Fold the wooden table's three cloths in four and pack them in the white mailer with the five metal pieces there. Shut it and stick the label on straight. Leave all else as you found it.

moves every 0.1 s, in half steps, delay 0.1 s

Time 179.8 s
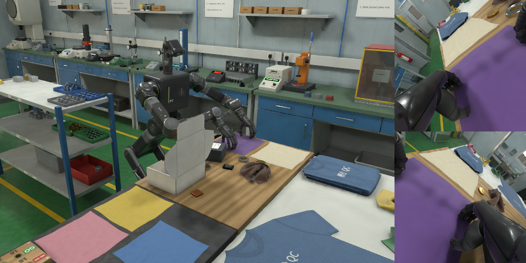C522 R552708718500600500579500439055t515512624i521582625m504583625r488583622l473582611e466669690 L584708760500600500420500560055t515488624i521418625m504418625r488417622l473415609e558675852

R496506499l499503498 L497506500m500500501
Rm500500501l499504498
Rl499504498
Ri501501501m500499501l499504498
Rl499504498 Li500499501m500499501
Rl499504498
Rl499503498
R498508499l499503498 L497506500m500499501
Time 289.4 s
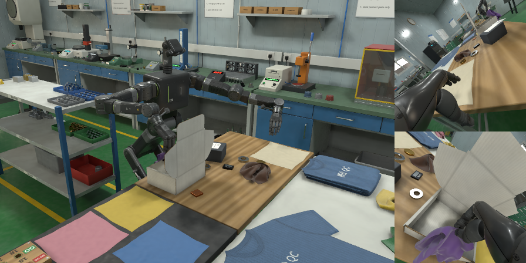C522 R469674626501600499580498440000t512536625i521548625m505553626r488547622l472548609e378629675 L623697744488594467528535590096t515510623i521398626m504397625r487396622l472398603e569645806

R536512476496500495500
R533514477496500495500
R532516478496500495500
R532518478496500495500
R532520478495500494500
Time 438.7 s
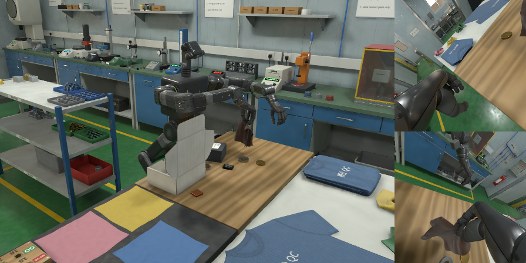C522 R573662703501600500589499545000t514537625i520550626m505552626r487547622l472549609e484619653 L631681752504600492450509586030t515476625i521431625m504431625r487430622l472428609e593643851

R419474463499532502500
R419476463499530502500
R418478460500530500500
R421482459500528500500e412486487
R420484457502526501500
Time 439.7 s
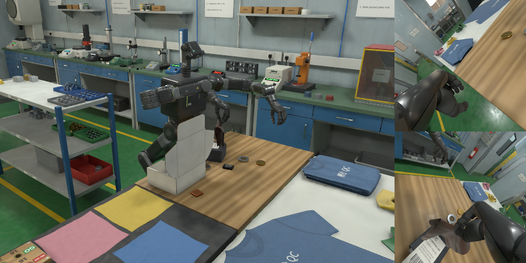C522 R536654684500600500600500499000t513537625i520550626m505552626r487547622l472549609e442614646 L631681752504600492450509586030t515476625i521431625m504431625r487430622l472428609e593643851

R421490452500524500500
R421492452500524503500
R422492451500522503500
R422492451499522502500
R422496451500522500500
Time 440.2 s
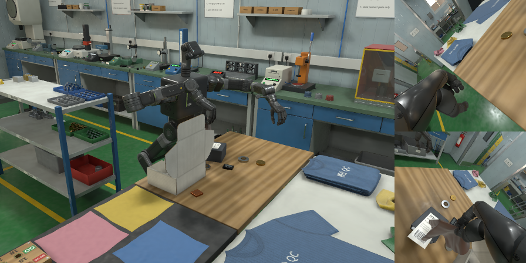C522 R517651673500600500598500480000t513537625i520550625m505552626r487547622l472549609e420619651 L631681752504600492450509586030t515476625i521431625m504431625r487430622l472428609e593643851

R421498452500522500500
R421498449500518500500
R422498448499516502500
R421498445499514502500
R421500445500514503500
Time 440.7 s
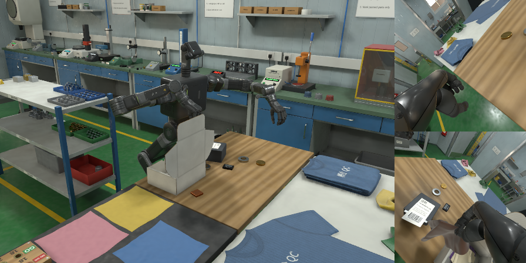C522 R496651660501600500593499463000t513537625i520550625m505552626r487547622l472549609e398629663 L630681752504600492450509586030t515476625i521431625m504431625r487430622l472428609e593643851

R421500445502516501500e445536552
R421498445500516500500e453536550
R421498449500516500500e460540547
R421498452499514502500
R425500457499514502500
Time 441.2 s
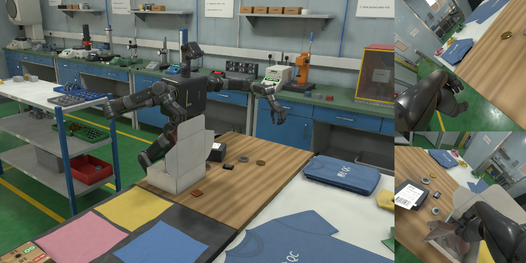C522 R479651648501600500588499453000t513537625i520550625m505552626r487547622l472549609e388636673 L630681752504600492450509586030t515476625i521431625m504431625r487430622l472428609e593643851

R427500461499514502500
R424506469500514500500
R418516477500510500500
R420534486500508500500e469540566
R430550492499508502500e473540567
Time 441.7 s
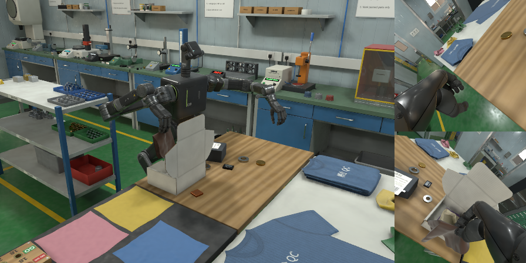C522 R460653640501600500582499443000t513537625i520550625m505552626r487547622l472549609e380643685 L630681752504600492450509586030t515476625i521431625m504431625r487430622l472428609e593643851

R457566495e480532557
R486574495e486518541
R507568493e496510519
R514554490
R513530492
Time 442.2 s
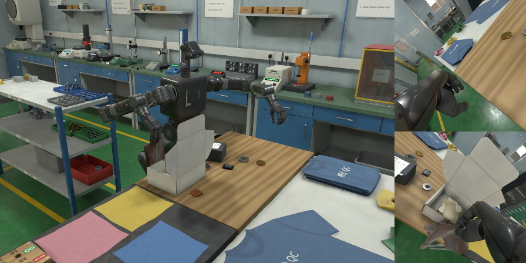C522 R451668639500600500580500441000t513537625i520550625m505552626r487547622l472549609e376649697 L630681752504600492450509586030t515476625i521431625m504431625r487430622l472428609e593643851

hold
hold
hold
hold
hold
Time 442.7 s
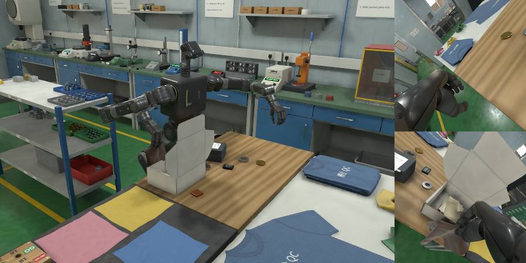C522 R452671638500600499580500441000t513537625i520550625m505552626r487547622l472549609e376650697 L630681752504600492450509586030t515476625i521431625m504431625r487430622l472428609e593643851

R504500498
R506500499
hold
hold
hold
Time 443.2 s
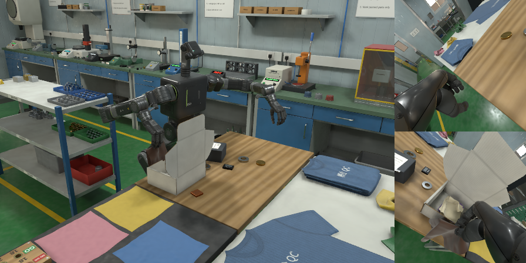C522 R453672638500600499580499441000t513537625i520550625m505552626r487547622l472549609e376649697 L630681752504600492450509586030t515476625i521431625m504431625r487430622l472428609e593643851

hold
hold
hold
R510500492
R520500485
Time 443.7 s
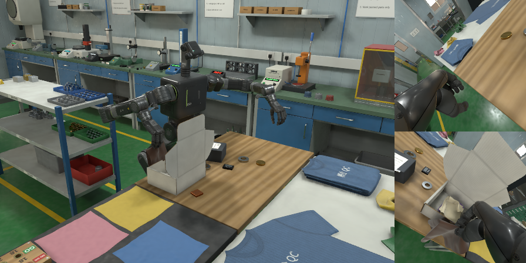C522 R453672638500600499580500441000t513537625i520550625m505552626r487547622l472549609e376649697 L630681752504600492450509586030t515476625i521431625m504431625r487430622l472428609e593643851

R532502478502500501500
R538502473
R541502473
R541504473e519488459
R541504473
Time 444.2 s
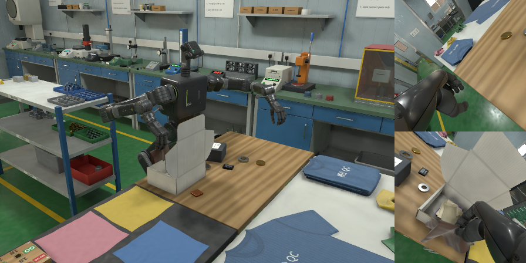C522 R459672633500600500581500441000t513537625i520550625m505552626r487547622l472549609e379645689 L630681752504600492450509586030t515476625i521431625m504431625r487430622l472428609e593643851

R541506473500502497500
R541506473498502496500
R539508471
R539508471495500497500
R539512471496500495500
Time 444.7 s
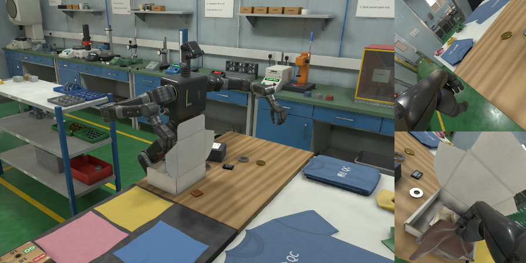C522 R469674626501600500580499440000t513537625i520550625m505552626r487547622l472549609e383641680 L630681752504600492450509586030t515476625i521431625m504431625r487430622l472428609e593643851

R538514473496500495500
R537514475496500495500
R537516475496500495500
R537520475495500494500
R534524475495500494500
